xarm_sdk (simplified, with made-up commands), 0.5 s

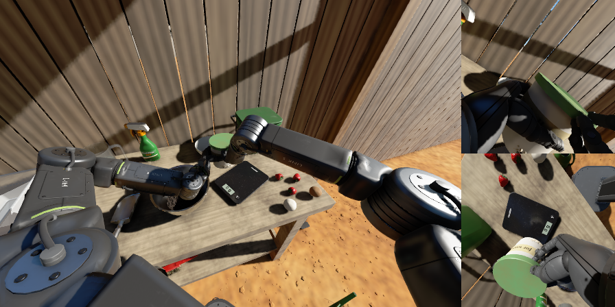R 515 241 236, 61 73 -30, -23 -19 -95, 5, tips 13 34 103, 18 51 106, 0 52 107, -10 51 102, -23 44 92. L 539 293 178, 86 -49 -12, -50 -87 1, 81, tips 19 10 103, 19 -90 103, 4 -88 106, -9 -86 104, -24 -86 87. Camera 129 42 584, 67 35 -65, 46 -89 0
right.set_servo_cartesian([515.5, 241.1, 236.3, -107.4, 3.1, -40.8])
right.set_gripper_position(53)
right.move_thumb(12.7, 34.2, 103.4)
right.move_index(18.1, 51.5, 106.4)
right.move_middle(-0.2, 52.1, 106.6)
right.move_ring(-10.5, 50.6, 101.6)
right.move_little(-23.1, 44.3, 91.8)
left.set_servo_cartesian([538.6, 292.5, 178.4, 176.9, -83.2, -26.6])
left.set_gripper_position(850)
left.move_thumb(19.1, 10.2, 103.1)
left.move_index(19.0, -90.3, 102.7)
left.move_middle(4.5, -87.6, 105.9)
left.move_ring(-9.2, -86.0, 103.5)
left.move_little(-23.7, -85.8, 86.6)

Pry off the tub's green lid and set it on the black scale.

right.set_servo_cartesian([512.6, 238.5, 244.0, -107.3, 3.3, -40.8])
right.set_gripper_position(0)
right.move_thumb(18.3, 67.2, 81.8)
right.move_index(16.1, 24.4, 92.5)
right.move_middle(3.7, 36.0, 97.8)
right.move_ring(-9.9, 46.8, 100.2)
right.move_little(-23.1, 44.5, 91.8)
left.set_servo_cartesian([539.3, 294.1, 175.7, 179.7, -83.2, -29.1])
left.set_gripper_position(741)
left.move_thumb(5.1, -15.8, 104.1)
left.move_index(19.0, -75.3, 105.7)
left.move_middle(5.5, -72.6, 106.9)
left.move_ring(-9.0, -78.2, 104.9)
left.move_little(-23.8, -86.7, 86.4)
